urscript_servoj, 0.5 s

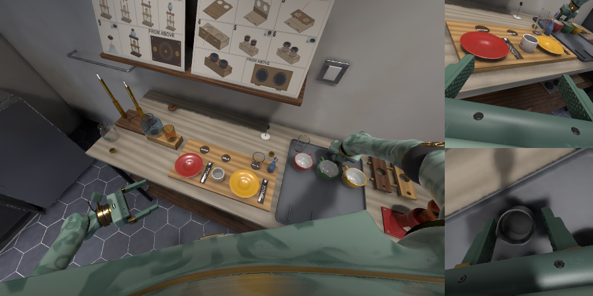R joints 45 51 -93 36 93 -29 -131, 419 -624 31, 27 -28 -92, -71 -71 0, 58. L joints -8 31 -11 77 143 -72 93, 344 216 119, 41 -89 -19, -89 -43 12, 110. Torso joints 549. Base. Camera 89 -13 725, 56 -10 -82, -17 -98 0
servoj([0.7910, 0.8879, -1.6276, 0.6313, 1.6263, -0.5049, -2.2825]) # right
rq_move(120) # right
servoj([-0.1448, 0.5397, -0.1886, 1.3399, 2.4930, -1.2538, 1.6216]) # left
rq_move(0) # left
set_torso([0.549])
set_base([0.000, 0.000, 0.0000])

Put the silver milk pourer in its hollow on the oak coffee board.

servoj([0.7929, 0.8885, -1.6285, 0.6322, 1.6233, -0.5082, -2.2741]) # right
rq_move(178) # right
set_base([0.000, 0.000, 0.0005])
